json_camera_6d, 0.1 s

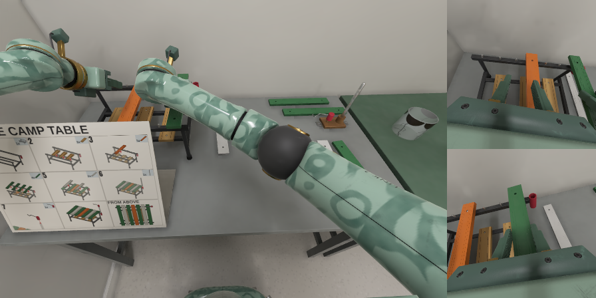R -144 -173 584, -3 -17 98, 100 -3 2, 39. L -344 -195 554, 7 -18 98, 100 8 -6, 43. Base. Camera 541, 0 -63 -78
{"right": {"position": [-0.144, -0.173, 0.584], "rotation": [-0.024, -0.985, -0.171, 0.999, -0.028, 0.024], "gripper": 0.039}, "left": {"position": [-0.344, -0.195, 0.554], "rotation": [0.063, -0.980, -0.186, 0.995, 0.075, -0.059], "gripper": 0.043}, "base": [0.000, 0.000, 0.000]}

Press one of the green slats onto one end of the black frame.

{"right": {"position": [-0.143, -0.169, 0.588], "rotation": [-0.024, -0.985, -0.172, 0.999, -0.029, 0.025], "gripper": 0.029}, "left": {"position": [-0.344, -0.195, 0.554], "rotation": [0.063, -0.980, -0.186, 0.995, 0.075, -0.059], "gripper": 0.043}, "base": [0.000, 0.000, 0.000]}
